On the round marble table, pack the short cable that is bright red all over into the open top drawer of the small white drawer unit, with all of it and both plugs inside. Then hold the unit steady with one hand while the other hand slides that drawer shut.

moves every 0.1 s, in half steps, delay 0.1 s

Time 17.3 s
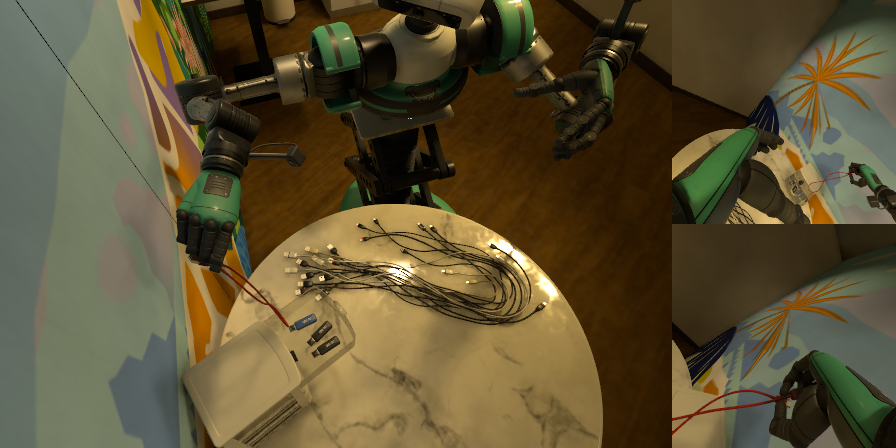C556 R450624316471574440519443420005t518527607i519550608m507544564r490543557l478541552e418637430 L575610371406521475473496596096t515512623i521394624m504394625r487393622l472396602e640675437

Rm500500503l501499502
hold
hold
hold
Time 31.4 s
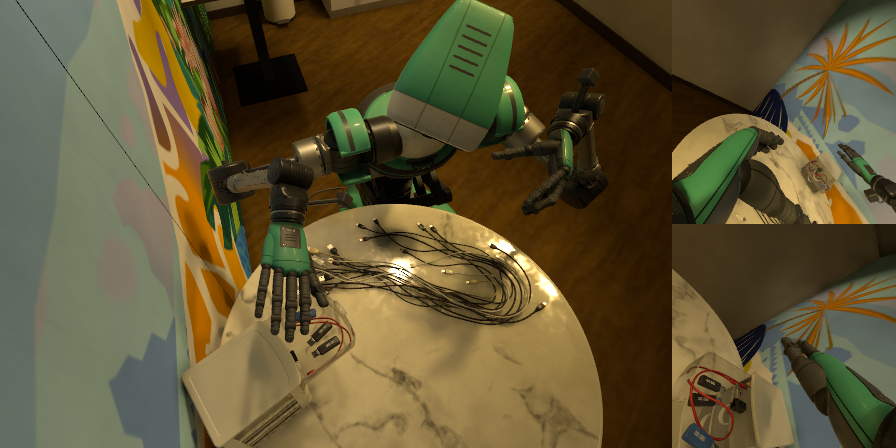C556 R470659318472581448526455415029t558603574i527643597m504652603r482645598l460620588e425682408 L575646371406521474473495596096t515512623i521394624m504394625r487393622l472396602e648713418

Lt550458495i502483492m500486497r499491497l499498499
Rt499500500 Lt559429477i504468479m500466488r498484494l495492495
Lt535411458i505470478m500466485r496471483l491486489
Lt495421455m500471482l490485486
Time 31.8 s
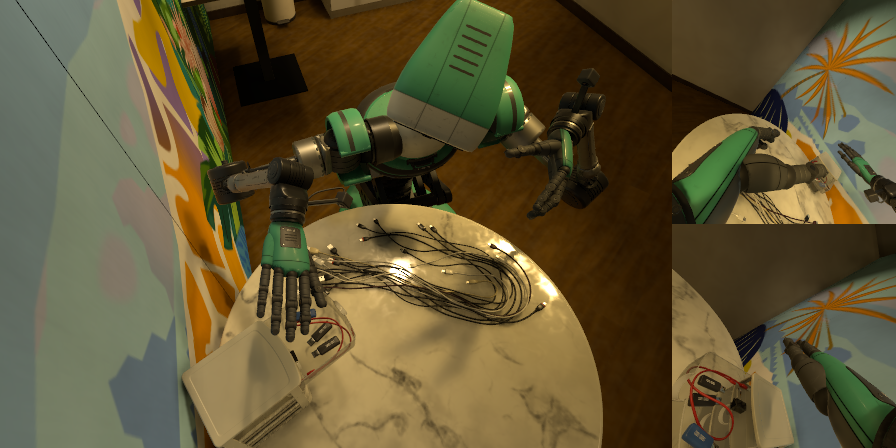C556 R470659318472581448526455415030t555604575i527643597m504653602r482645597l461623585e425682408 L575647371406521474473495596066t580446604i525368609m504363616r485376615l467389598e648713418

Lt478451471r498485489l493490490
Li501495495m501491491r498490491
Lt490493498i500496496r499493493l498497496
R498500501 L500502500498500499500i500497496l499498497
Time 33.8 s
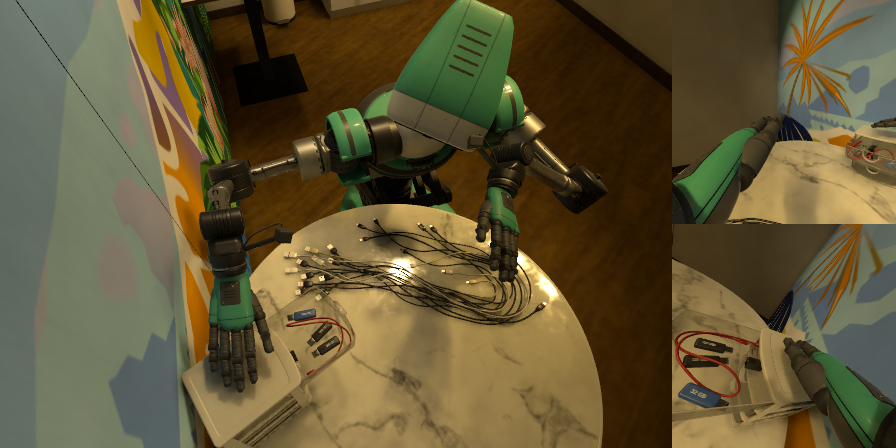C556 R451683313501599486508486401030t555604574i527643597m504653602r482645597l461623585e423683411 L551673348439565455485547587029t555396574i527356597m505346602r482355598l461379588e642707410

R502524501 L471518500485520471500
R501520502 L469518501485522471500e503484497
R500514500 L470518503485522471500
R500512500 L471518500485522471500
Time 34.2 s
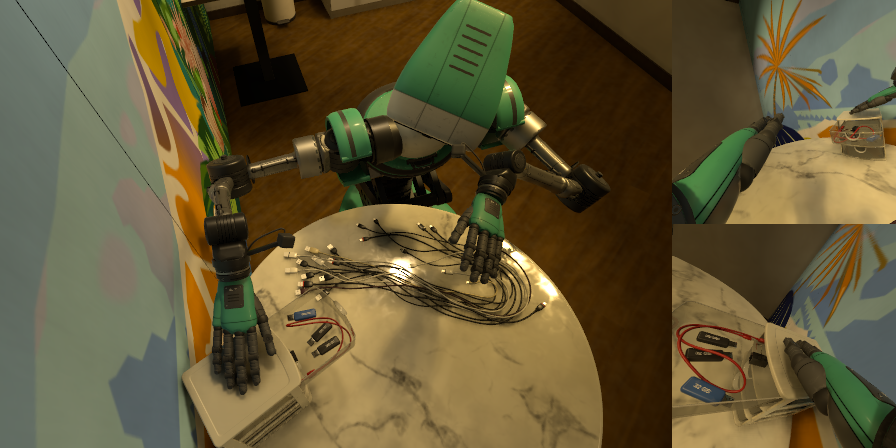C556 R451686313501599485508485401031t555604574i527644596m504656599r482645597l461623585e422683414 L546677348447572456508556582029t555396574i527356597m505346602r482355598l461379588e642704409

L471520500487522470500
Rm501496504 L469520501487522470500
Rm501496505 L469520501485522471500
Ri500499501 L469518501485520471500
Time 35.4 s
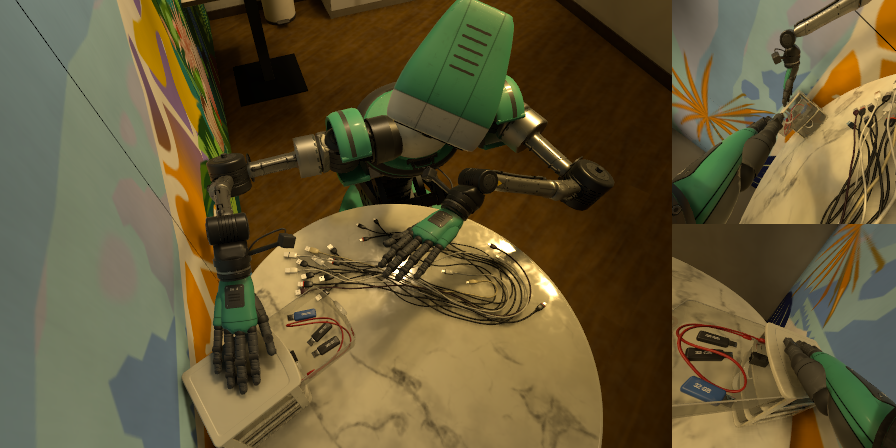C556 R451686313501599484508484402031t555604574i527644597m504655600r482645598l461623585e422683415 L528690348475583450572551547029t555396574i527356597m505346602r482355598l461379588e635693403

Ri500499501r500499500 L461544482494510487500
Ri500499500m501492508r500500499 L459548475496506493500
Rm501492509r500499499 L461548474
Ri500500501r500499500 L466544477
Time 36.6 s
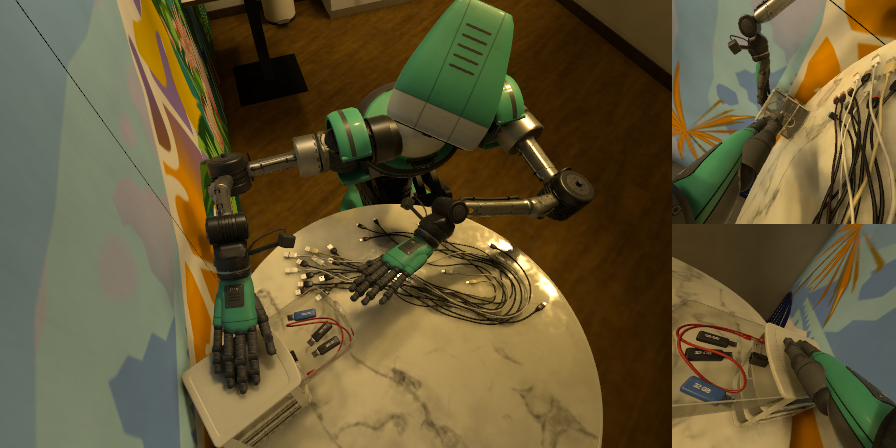C556 R451686313501599483508483402030t555604574i527643596m504654601r482645597l461623585e422683415 L517704342477582448578547541029t555396574i527356597m505346602r482355598l461379588e625698399

L486502488
Rm501490511 L472502477
L462500470e461488482
Rm501489511 L454500466e452486481
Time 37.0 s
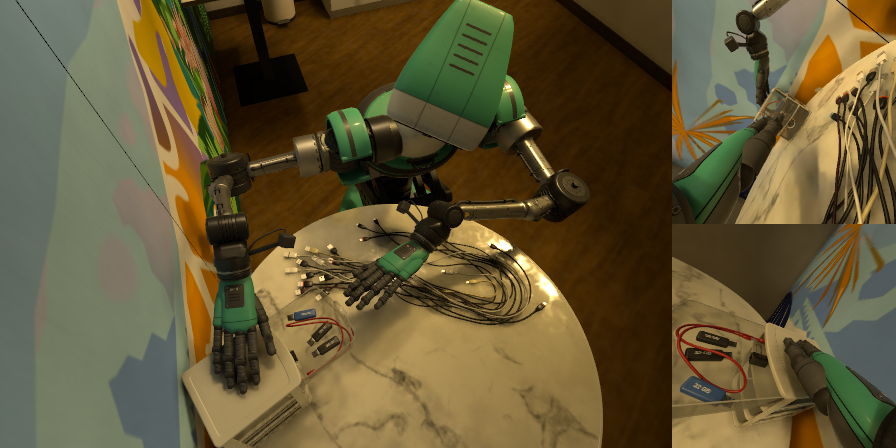C556 R451686313501599483508483402030t555604574i527643596m504654601r482645598l461623585e422683415 L512704338477583448578547541029t555396574i527356597m505346602r482355598l461379588e620697397

L451500462e447488484
L449498461m499500500e444490488
L449498463e447480489
L451500462e448470488
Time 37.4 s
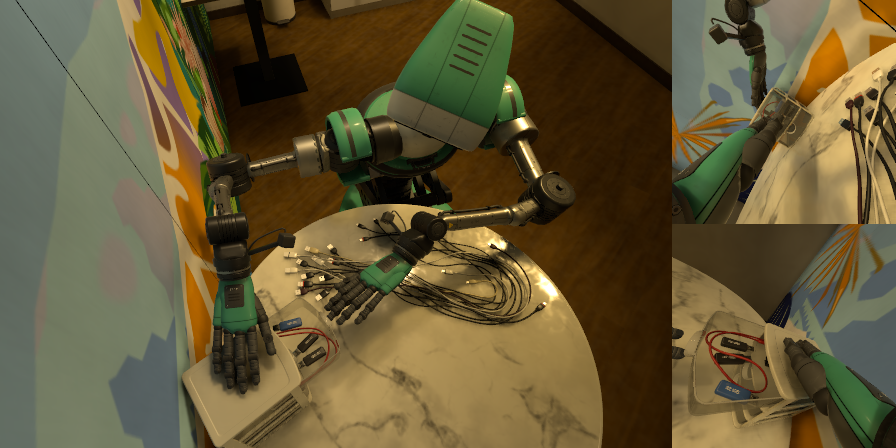C556 R451686313501599483508483402030t555604574i527643596m504654601r482645598l461623585e422683415 L502704330478583449578547542029t555396574i527356597m504347603r482355598l461379588e609694394

R500510500m501489511 L451500462e449460490
L454500464e448460495
L454498466e448460499
L464498471e456466501
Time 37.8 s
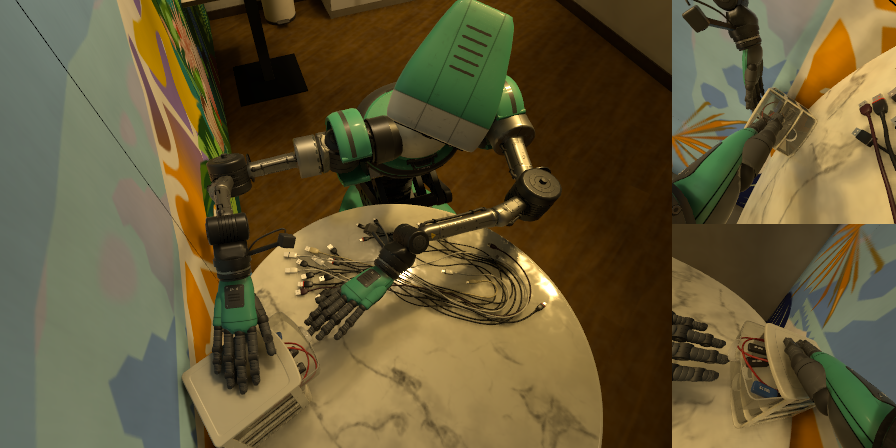C556 R451686313501599483508483402030t555604574i527643596m504654601r482645598l461623585e422683415 L493704323478583449578547542029t555396574i527356597m504348603r482355598l461379588e599686393

Rm501489511 L473500479e467476502
L483500486e477484501
L486498489m500499499e482484501
Rm501488512 L489500491500500500500e486484502
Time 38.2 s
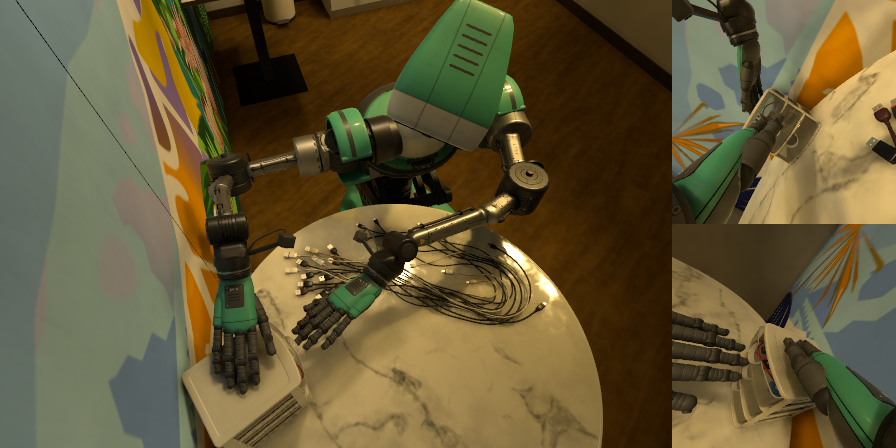C556 R451686313501599483508483402030t555604574i527643596m504654601r482645598l461623585e422683415 L488704320477583449578547542029t555396574i527356597m504347603r482355598l461379588e593681393

L491500492e488484502
Lm500498498e494490502
Lm500499499
Lm500499498
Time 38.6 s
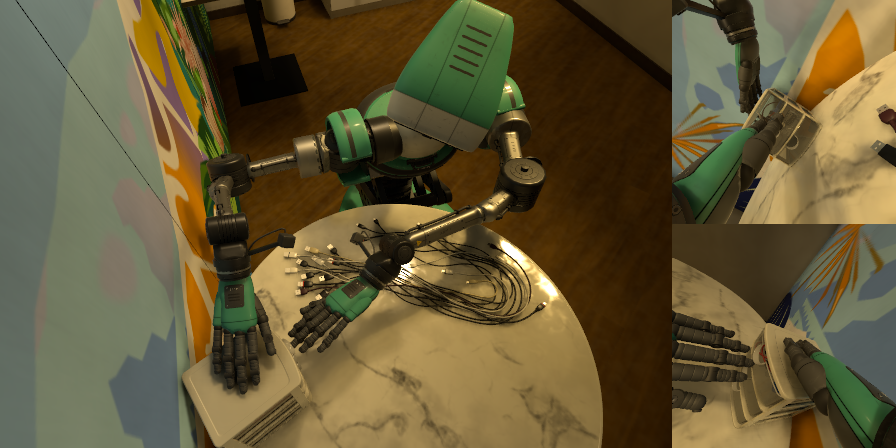C556 R451686313501599483508483402030t555604574i527643596m504653602r482645598l461623585e422683415 L487704319478583449578547541029t555396574i527356597m505347603r482355598l461379588e592679393

Lm499499499
Lm499498497
R500508500 L500500500
R499504502 L506498505m499498497
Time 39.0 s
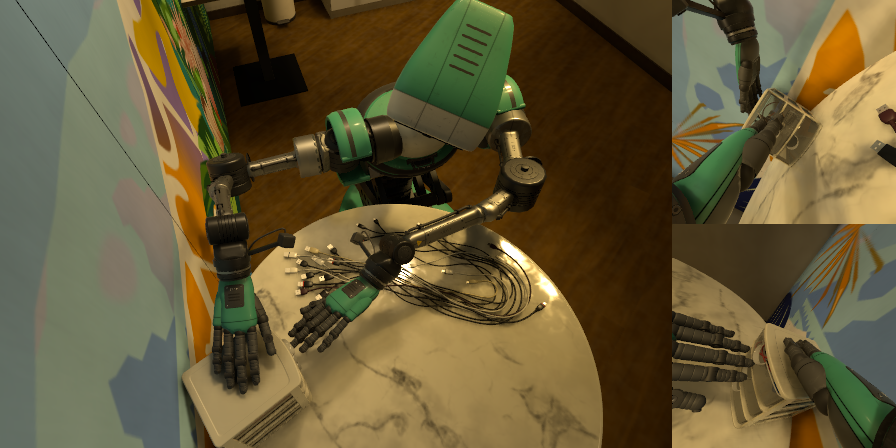C556 R451686313501599483508483402030t555604574i527643596m504654602r482645598l461623585e422683415 L487704319478583449578547541029t555396574i527356597m505347602r482355598l461379588e592679393

R499498504 L514498511
R500486506 L527496519
R501472510m500489511 L538494528m500500501
R503458516 L552488534m500501502
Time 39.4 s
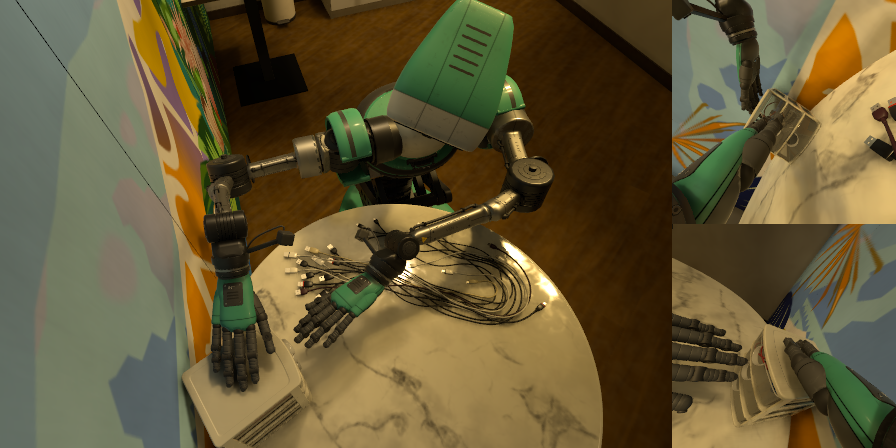C556 R451683314501599485508485401026t555604574i527643596m505647609r482645598l461623585e423683413 L492703323477583448578547541030t555396574i527356597m504345600r482355598l461379588e599679393

R506448521m499493506 L562482540e575488507
R513438530m499504497 L573470543m501500500e586480514
R518436539m500508492 L578464545m500499498e587476520
R520440540m500508492 L577462542e580478524
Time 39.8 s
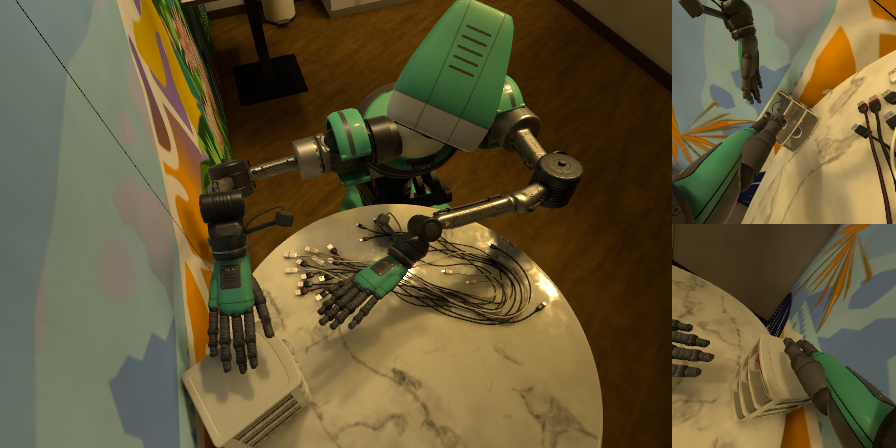C556 R453672319501599486508486401026t555604574i527643596m504646610r482645598l461623585e424682409 L506698331477582448578548541030t555396574i527356597m504346601r482355598l461379588e615676395

R517448535 L565468537e568482524
R511462524m500505495e509492487 L547474525m500499498
R507480515m500504496e506496492 L528486517m500499498
Re502496499 L512492507
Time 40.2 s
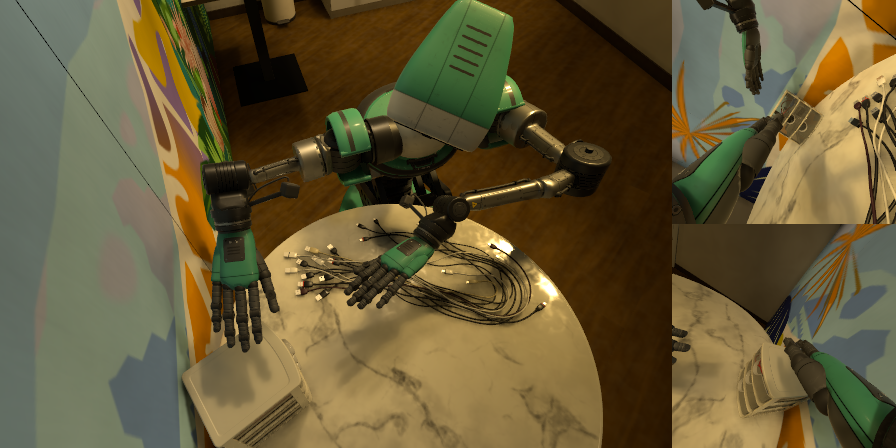C556 R456664325501599486508486401029t555604574i527643596m504653603r482645598l461623585e425681406 L516693336477582448578548541028t555396574i527356597m504348605r482355598l461379588e626673399

R501498502
hold
hold
R501498502
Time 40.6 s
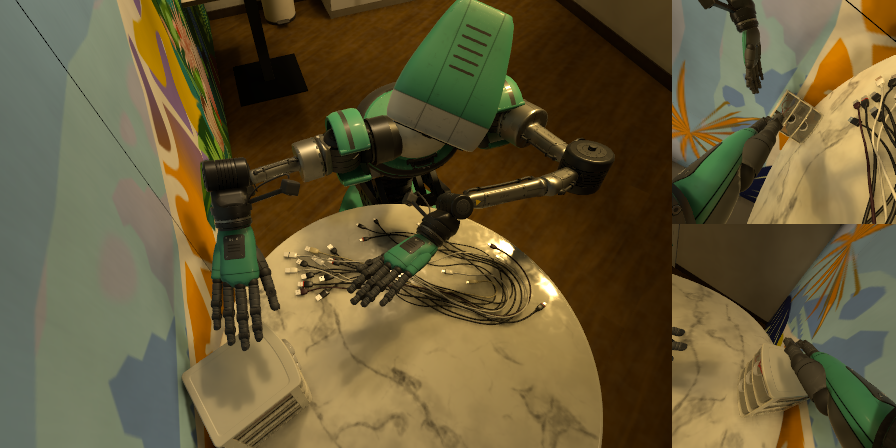C556 R456664325501599486508486401030t555604574i527643596m504654602r482645598l461623585e426681406 L517693336477583448578547541028t555396574i527356597m504349606r482355598l461379588e626673399

hold
hold
hold
hold
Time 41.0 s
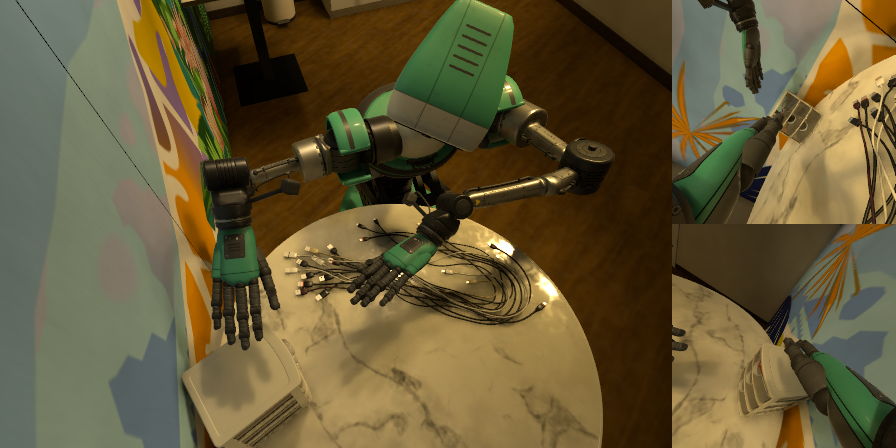C556 R456664325501599486508486401030t555604574i527643596m504654602r482645598l461623585e426681406 L516693336477583448578547541028t555396574i527356597m504349606r482355598l461379588e626673399

hold
hold
hold
hold
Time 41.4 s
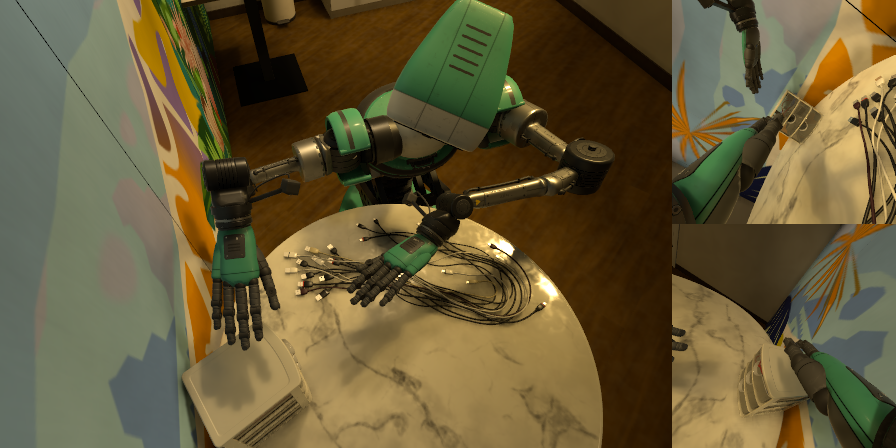C556 R456664325501599486508486401030t555604574i527643596m504654602r482645598l461623585e426681406 L516693336477583448578547541028t555396574i527356597m504349606r482355598l461379588e626673399

done
